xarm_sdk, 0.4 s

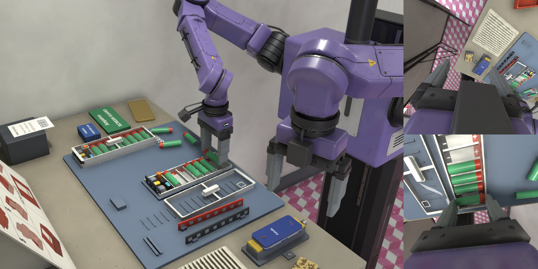R 349 -181 856, 0 0 -100, -4 -100 0, 65. L 522 256 1067, 0 0 -100, 27 -96 0, 94. Base. Camera 990 600 1505, -52 -68 -51, -80 61 0
right.set_servo_cartesian([349.0, -180.8, 856.2, 180.0, 0.2, -2.2])
right.set_gripper_position(586)
left.set_servo_cartesian([522.1, 255.6, 1067.4, 180.0, 0.1, 15.8])
left.set_gripper_position(850)
base.move(0.0, 0.0, 0.0)

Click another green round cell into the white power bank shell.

right.set_servo_cartesian([348.9, -180.1, 842.0, 180.0, 0.2, -2.3])
right.set_gripper_position(495)
left.set_servo_cartesian([522.2, 255.6, 1067.3, 180.0, 0.2, 15.8])
